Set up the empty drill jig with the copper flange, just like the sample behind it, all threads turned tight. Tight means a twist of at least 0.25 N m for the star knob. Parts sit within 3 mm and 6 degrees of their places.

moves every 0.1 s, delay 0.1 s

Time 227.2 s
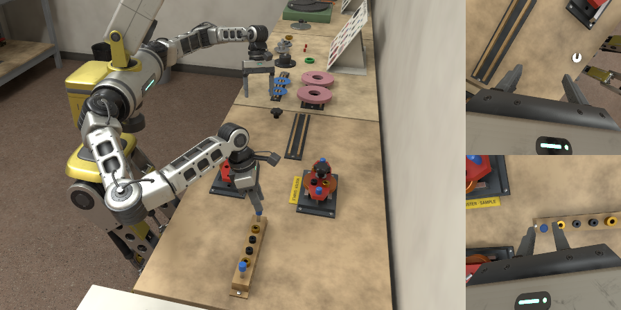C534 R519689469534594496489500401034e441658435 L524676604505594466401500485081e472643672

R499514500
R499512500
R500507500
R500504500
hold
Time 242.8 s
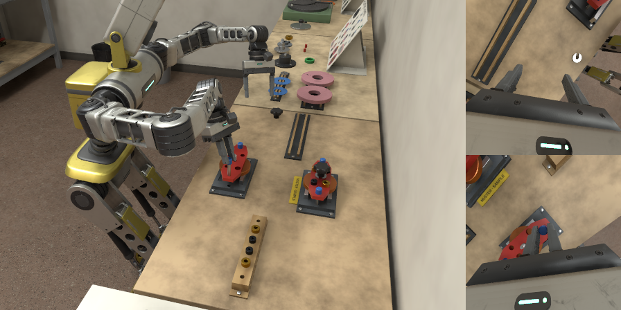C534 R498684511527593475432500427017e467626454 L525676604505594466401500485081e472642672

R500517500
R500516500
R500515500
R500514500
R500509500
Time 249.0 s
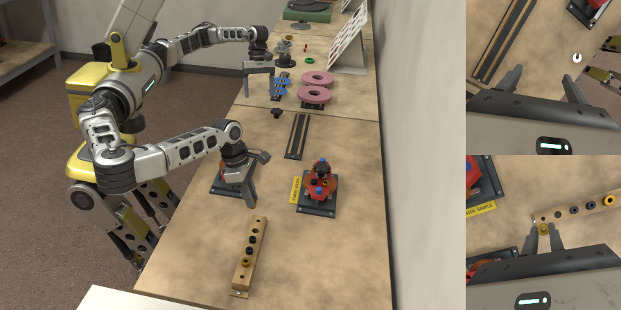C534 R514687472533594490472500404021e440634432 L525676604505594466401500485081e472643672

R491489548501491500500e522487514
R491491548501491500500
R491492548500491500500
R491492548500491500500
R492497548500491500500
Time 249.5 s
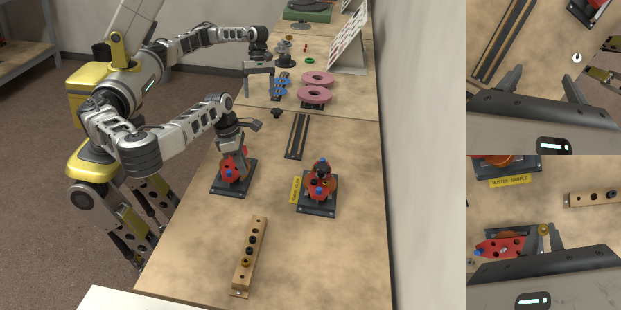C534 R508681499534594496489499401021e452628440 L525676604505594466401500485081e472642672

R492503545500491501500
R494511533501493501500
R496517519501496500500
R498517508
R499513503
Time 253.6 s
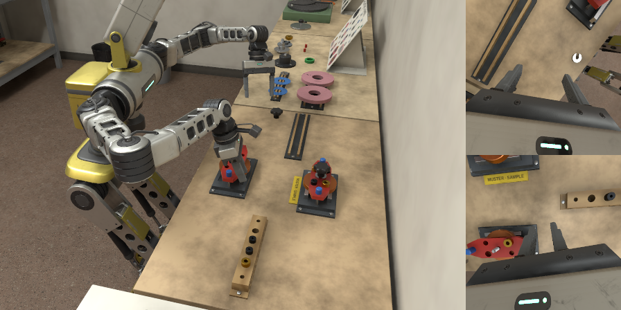C534 R509684490534594497491500400028e445631435 L525676604505594466401500485081e472642672

R506503451499507500500e474505488
R506504451500506500500
R506507452500506500500
R506512454499506500500
R505517458499506500500
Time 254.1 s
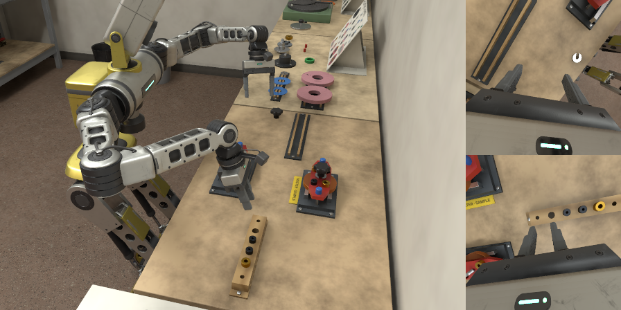C534 R512686463533594493479500402028e432635429 L525676604505594466401500485081e472643672

R503520471500504499500
R502520485500502499500
R501514495
R500508499
R500505501
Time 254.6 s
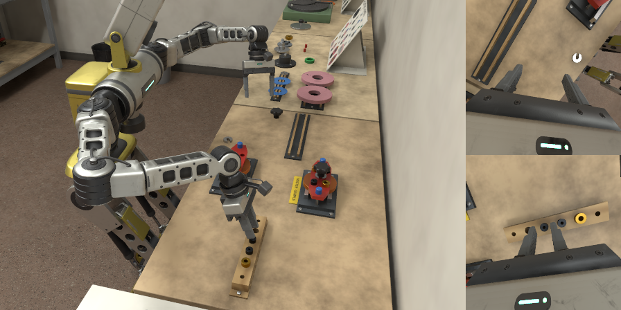C534 R514696449533594491473500404028e429639428 L525676604505594466401500485081e472642672

hold
hold
R500500500
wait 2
R500505500
R500509500
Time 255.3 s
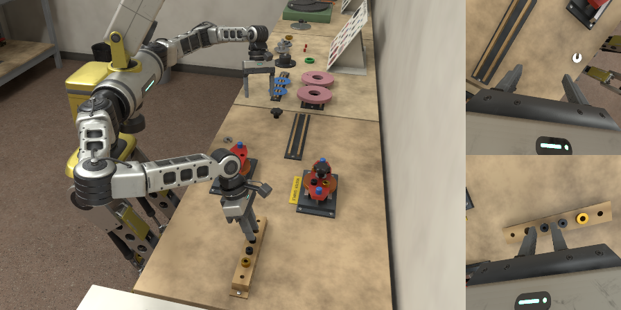C534 R514697450533594491472500404028e429639428 L525676604505594466401500485081e472642672

R500510499
R500509500
R500507500
R500503500
R500501500
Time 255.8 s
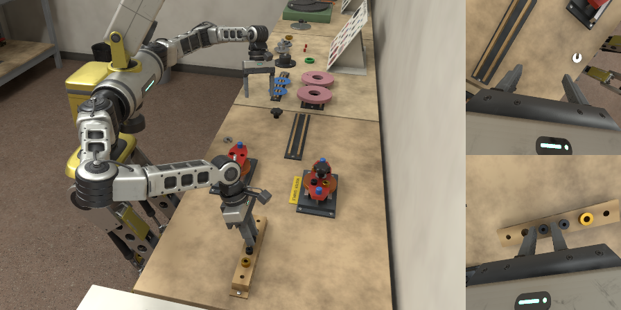C534 R514702449533594491472500404028e429640428 L525676604505594466401500485081e472642672

R500500500500500500480
R500500500
hold
hold
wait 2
R500492500
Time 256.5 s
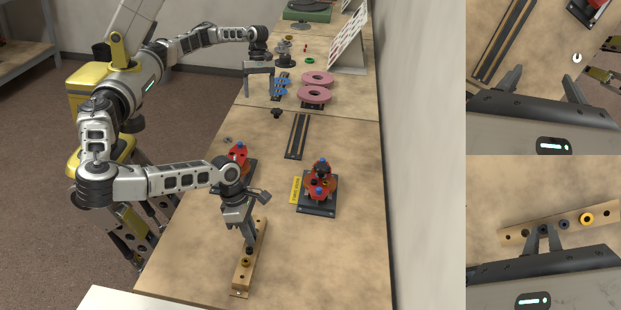C534 R514702449533594491472500404018e429640428 L525676604505594466401500485081e472642672

R500483502
R499475510500499500500e501489501
R499472521500497501500
R498474534500495501500
R498481544500493500500
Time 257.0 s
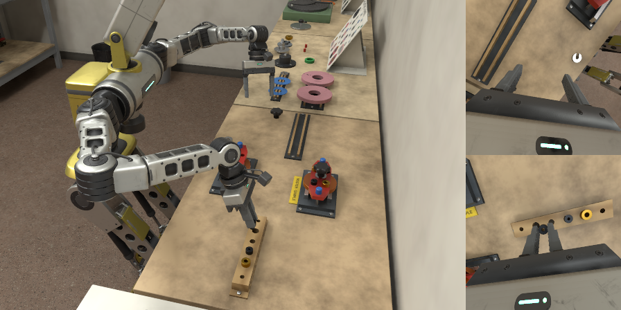C534 R513691456533594492475500403018e430637428 L525676604505594466401500485081e472643672

R498486549500492500500
R497489550500492500500
R497491550500492500500
R497493551500493500500
R498493551501493500500e529489517
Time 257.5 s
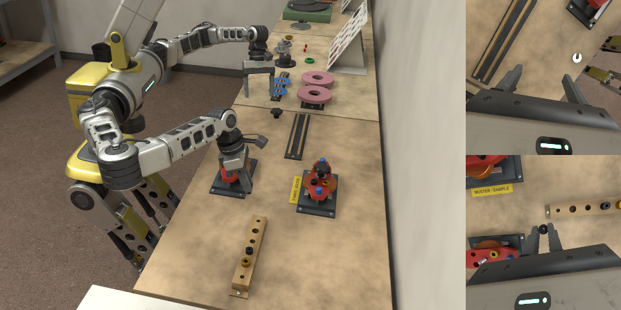C534 R512684483534594496490499400018e441633433 L525676604505594466401500485081e472643672

R498493551501492500500e529488519
R497493551500492500500e530491521
R497493550500492500500e530490525
R497494550500492500500
R497496551500492500500
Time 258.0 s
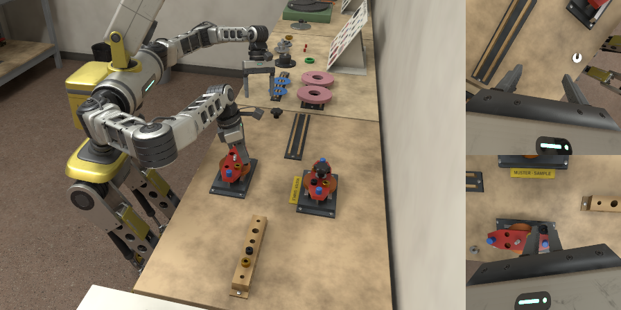C534 R510680512534594501505499400018e458627445 L525676604505594466401500485081e472642672

R498500551501492500500
R498505548501493500500
R498512535500495500500
R498518521500496500500
R499517510
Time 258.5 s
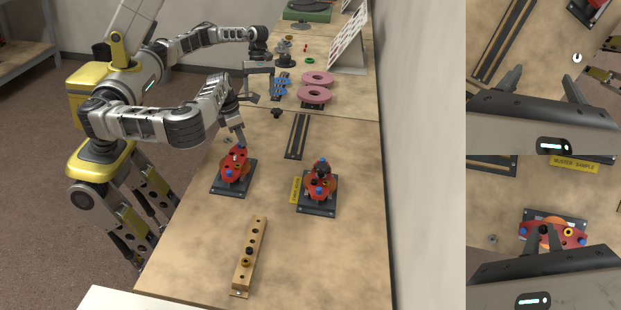C534 R509683536533594505517499402018e473626462 L525676604505594466401500485081e472642672

R500513503
R500509500
R500506499
R500503499
R500502500
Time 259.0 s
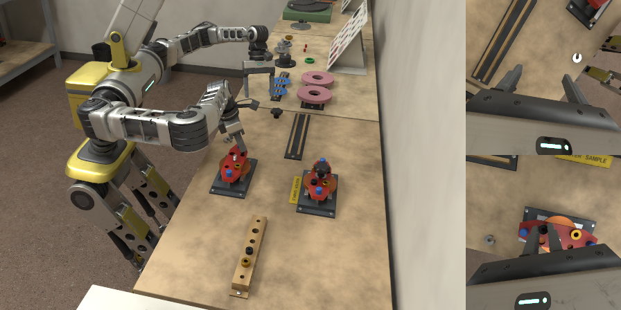C534 R509689537533594506519500402018e475630464 L525676604505594466401500485081e472642672

R500501500
hold
hold
R500504500
R500509500
R500511500e501503501
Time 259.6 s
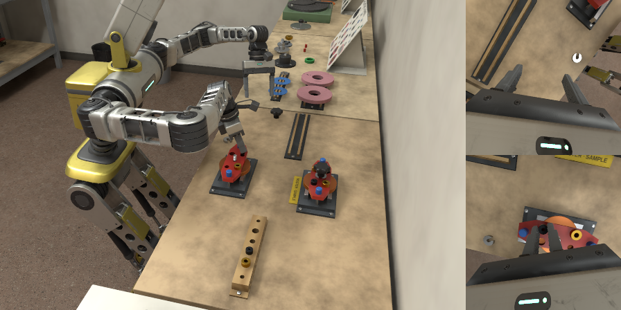C534 R509690537533594506518500402018e475630464 L525676604505594466401500485081e472642672

R500510500e501502501
R500506500501500499500
R500503500
hold
hold
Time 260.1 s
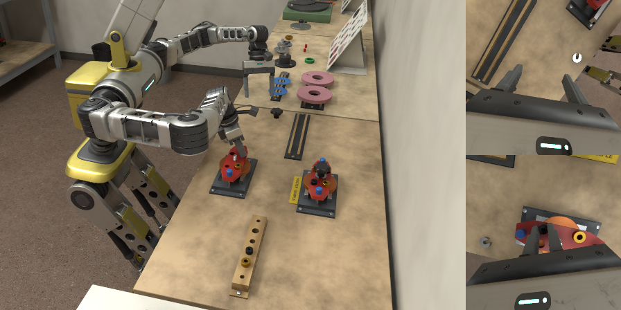C534 R509694537535594507519500402018e475632464 L525676604505594466401500485081e472642672

R499503500499500501510
R499503500499500501507
hold
R500501499500500500500
hold
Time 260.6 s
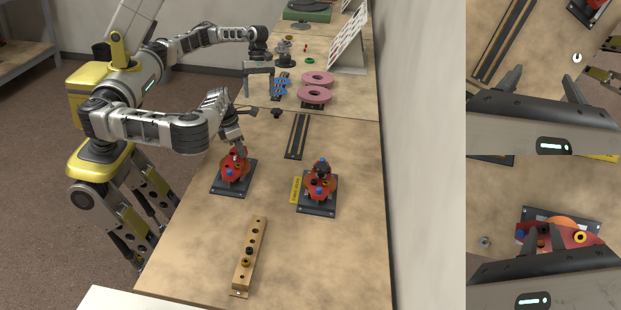C534 R509694537534594506518500402025e475632464 L525676604505594466401500485081e472642672

hold
R500495499 L500500500
R500488498
R501481491500502500500
R501478481500504500503
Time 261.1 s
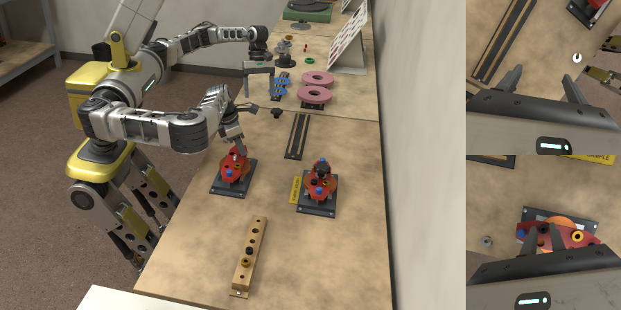C534 R509691536534594506518500402025e475631463 L525676604505594466401500485081e472642672

R501481467500507500500
R501488455500510500500
R502494450500511500500
R502498448500511500500e470500470
R501500448500511500500
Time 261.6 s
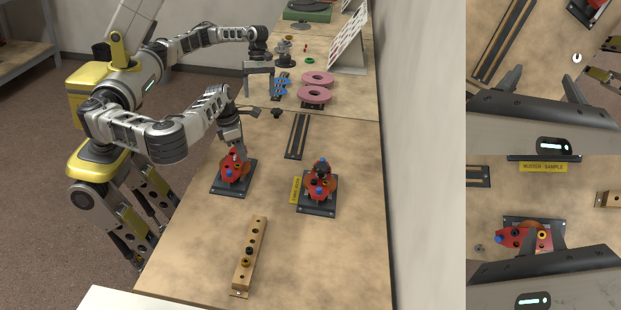C534 R509684514535594501502500400028e464628449 L525676604505594466401500485081e472642672

R501501449500511500500
R501502449499511500500
R502503448499511500500
R502502448500511500500
R501502449500511500500e473504487
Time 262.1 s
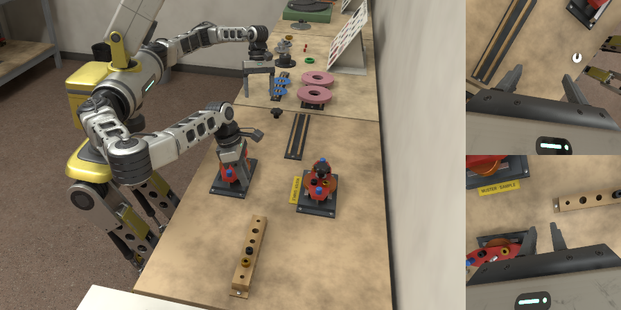C534 R510685485534594494481500402028e446631435 L525676604505594466401500485081e472642672

R501502449499511500500e473503488
R501502449499511500500e475504490
R501504449500511500500
R501506450500511500500
R501511451500511500500
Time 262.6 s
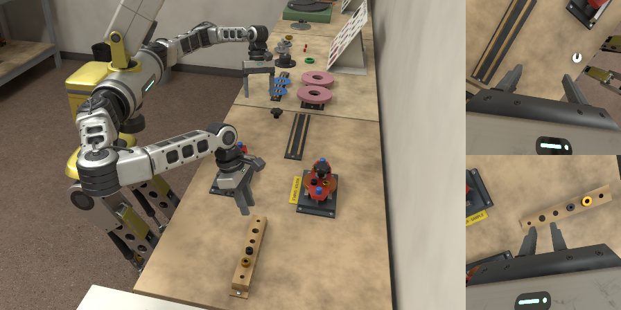C534 R511686457532594487460500408028e431634429 L525676604505594466401500485081e472642672

R501516455499510500500
R501520469499507500500
R501520485500503500500
R500515495500501500500
R500508499
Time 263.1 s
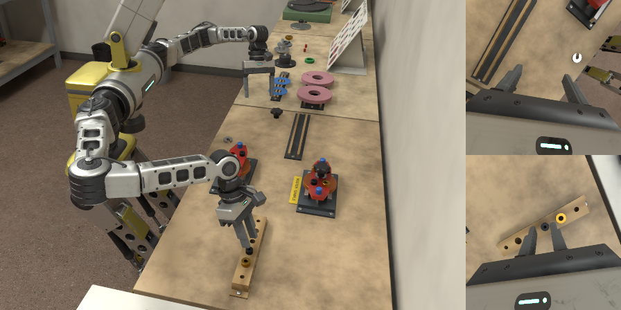C534 R511696440530594483449500414028e426638427 L525676604505594466401500485081e472642672

R500504500
R500502500
R500501500
hold
hold
R500505500
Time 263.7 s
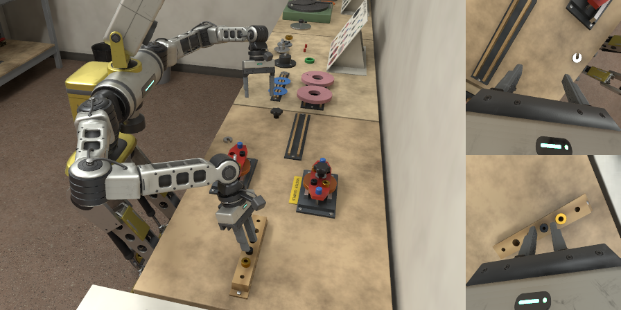C534 R511697440530594482449500414028e426639427 L525676604505594466401500485081e472642672

R500509500
R500511500
R500509500
R500506500
R500503500
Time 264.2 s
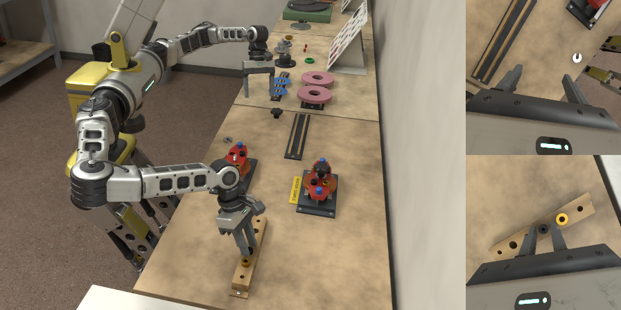C534 R511702440530594482449500414028e427640427 L525676604505594466401500485081e472642672

hold
hold
R500500501500500500481
hold
R500500500
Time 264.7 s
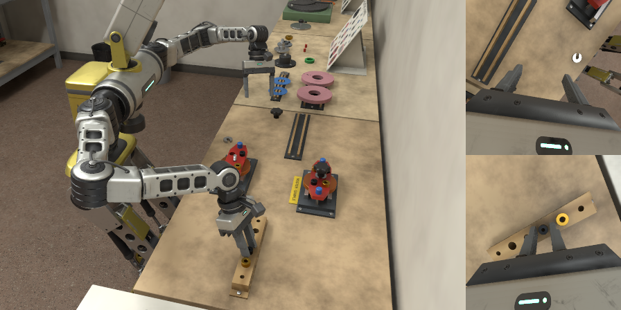C534 R511702440530594482449500414018e427640427 L525676604505594466401500485081e472642672

hold
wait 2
R500492500
R499483501
R498475509e501491501
R497472519500501500500e502488501
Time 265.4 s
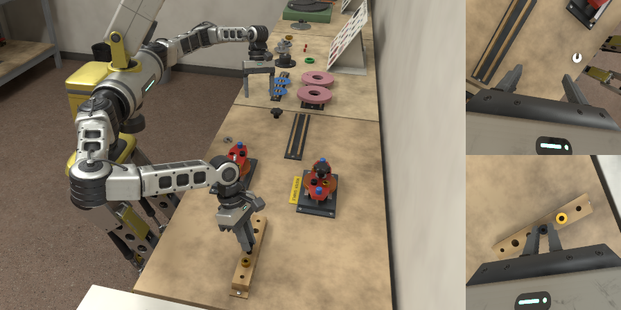C534 R511697440530594482449500414017e426639427 L525676604505594466401500485081e472642672

R495475532
R493481542500501500500
R492486546
R491489547500501500500
R491491547500502501500
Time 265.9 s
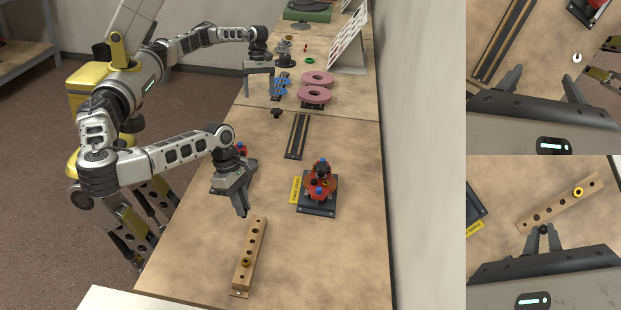C534 R507686461530594481447500415017e431634429 L525676604505594466401500485081e472642672

R492492548
R492493548501501500500e528488514
R491493548501502500500e530487517
R491493548e533489521
R492494548500501500500e534488525
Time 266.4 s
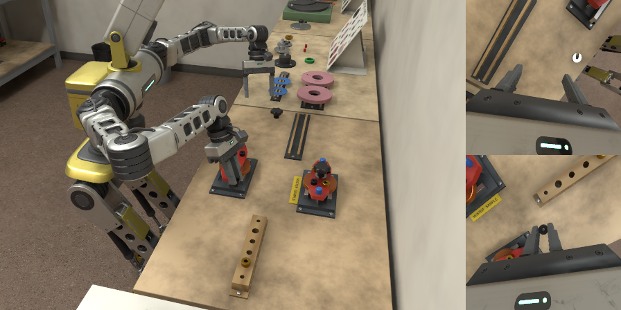C534 R502682488529594481444500417017e446629436 L525676604505594466401500485081e472642672

R492494548500501500500
R492496548500502500500
R492500547
R492505544
R494513533501501500500
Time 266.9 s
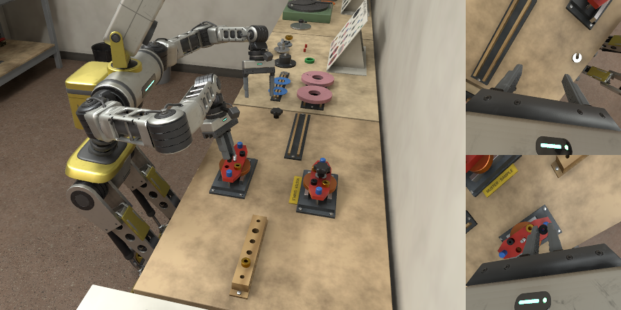C534 R498680514528594479442499418017e465623453 L525676604505594466401500485081e472642672

R496518520
R498517509
R500513503
R500508500e501502502
R500505499e500499501
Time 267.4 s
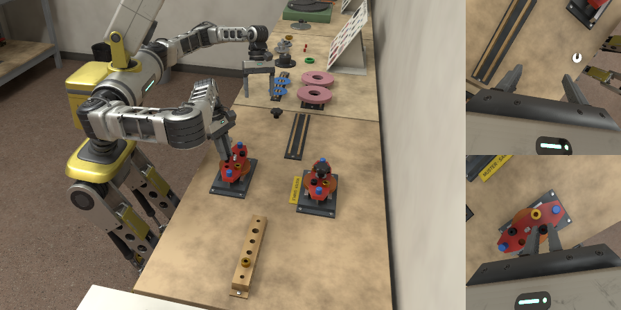C534 R496688522528594480442500419017e473626462 L525676604505594466401500485081e472642672

R500503500
R500502500
R500502500
hold
hold
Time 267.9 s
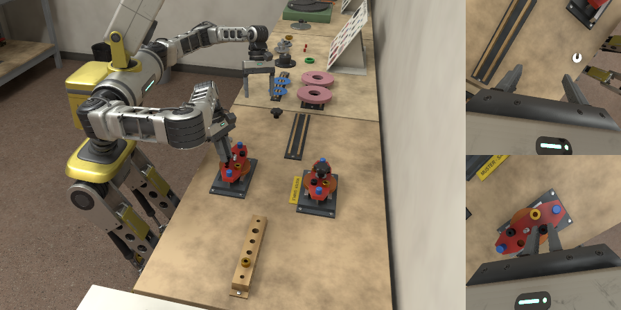C534 R496690522528594480442500419017e473627462 L525676604505594466401500485081e472642672

hold
R500505499
R500509499500500501500
R500510500
R500509501
R500506500
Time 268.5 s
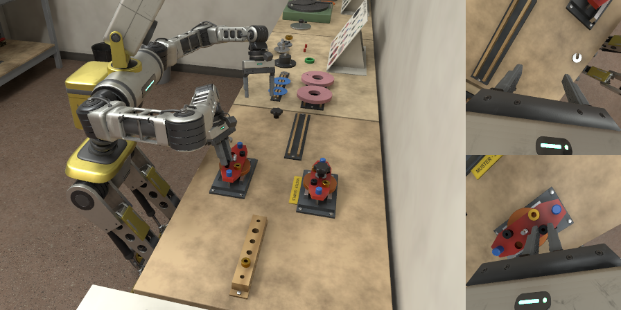C534 R496693522527594480442500419017e473628462 L525676604505594466401500485081e472642672

R500503500
hold
R500501500
hold
hold
R500501500500500500510
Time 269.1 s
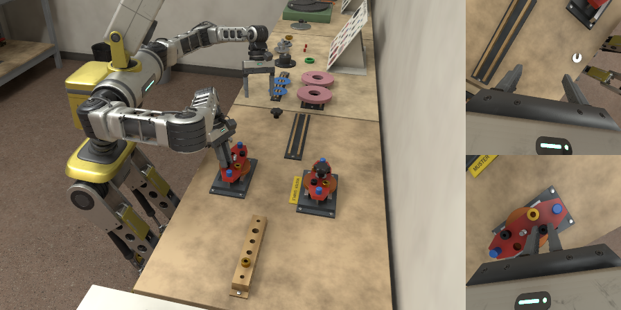C534 R496694522528594480442500419017e474629462 L525676604505594466401500485081e472642672

R500501500500500500508
hold
hold
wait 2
R500494500
R500487498
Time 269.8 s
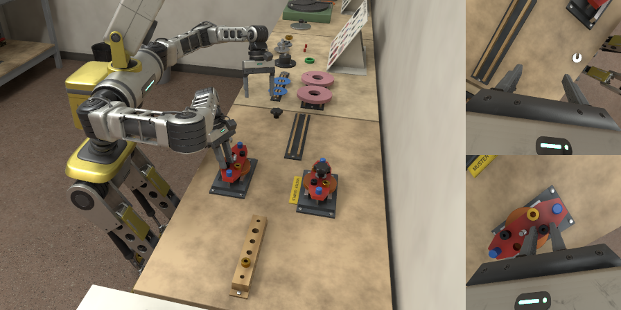C534 R496695522528594480442500419025e474630462 L525676604505594466401500485081e472642672

R501480490
R503477478500500500507
R505481463
R507488452
R507495447
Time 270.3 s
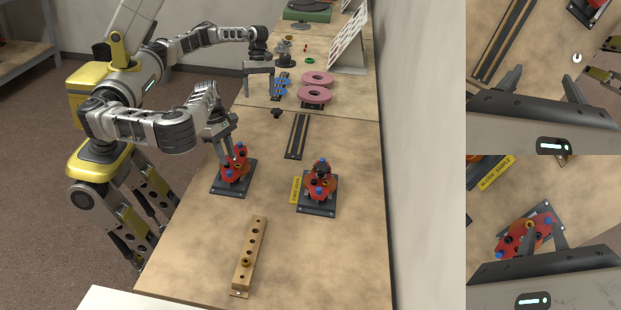C534 R498685512528594480442500419032e466625453 L525676604505594466401500485081e472642672

R507500446499500500500e460505465
R507502446e460506470
R508501446e461508475
R508502445
R507502446
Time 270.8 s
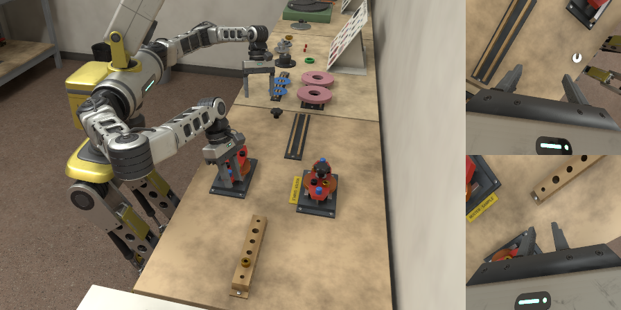C534 R502684482528594480442500419032e444629435 L525676604505594466401500485081e472642672

R507502446
R508502446
R507503446499500499500
R507505447
R507510448e486504497
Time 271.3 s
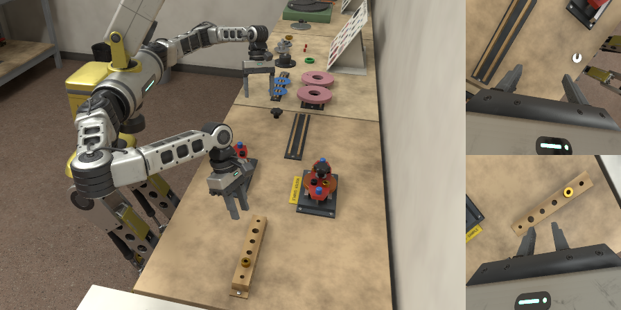C534 R506685452528594480442500419032e427635428 L525676604505594466401500485081e472643672

R507516452e491504498
R505520466e496505499
R502522481
R501516493
R501509499
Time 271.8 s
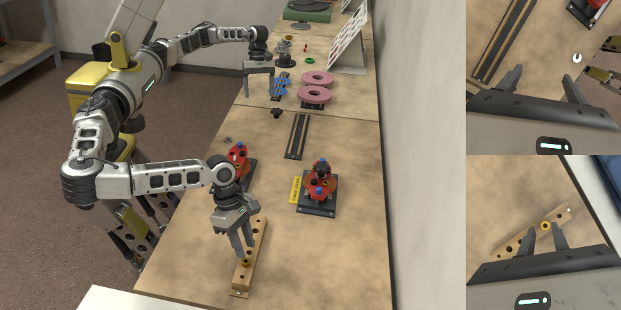C534 R509695430528594479442500419032e423638427 L525676604505594466401500485081e472642672

R501504501
R500502501
hold
R500500500
hold
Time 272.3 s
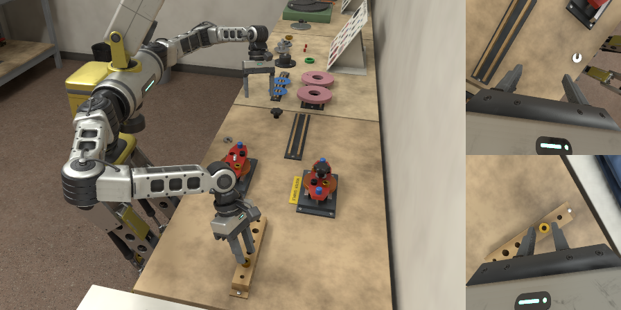C534 R509697430528594479442499419032e423638427 L525676604505594466401500485081e472642672

hold
R500505500
R500509500
R500510500501500500500
R500509500
R499507500
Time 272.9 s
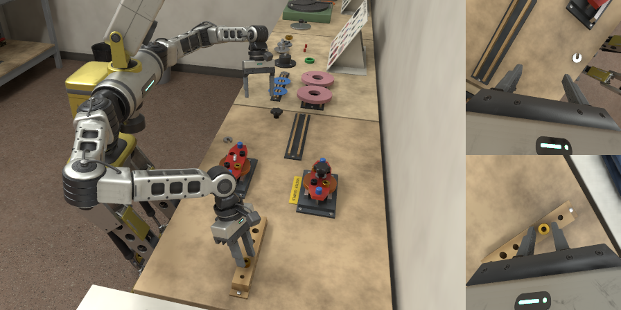C534 R509701430528594480442500419032e423639427 L525676604505594466401500485081e472642672

R500503500
R500501500
R500501500500499500480
hold
hold
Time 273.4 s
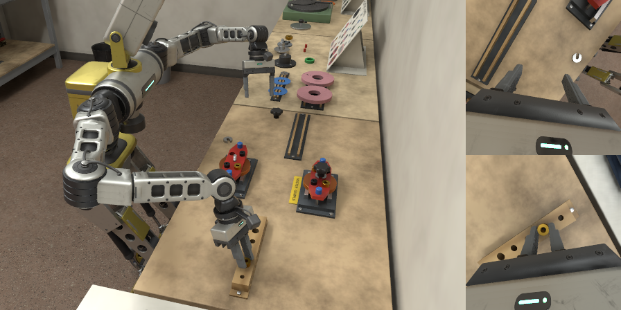C534 R509702430529594480442500418021e423639427 L525676604505594466401500485081e472642672

hold
hold
R500500500
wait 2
R500492500
R500483502
R499475510500499500500
R499472520500497500500
R498476533500494500500
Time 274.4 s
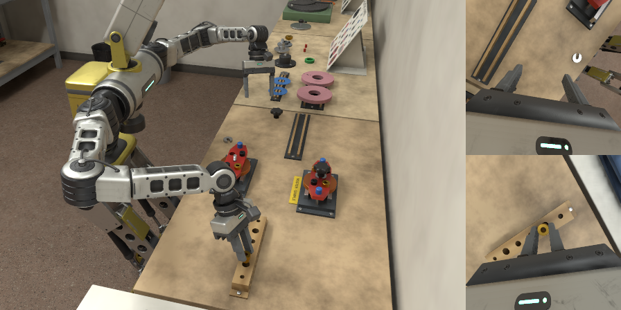C534 R508696432529594480443500418021e423638427 L525676604505594466401500485081e472642672

R497482544500492500500
R497487549500491500500e511490503
R497490550500491500500
R497492550500491500500
R496494550501491500500
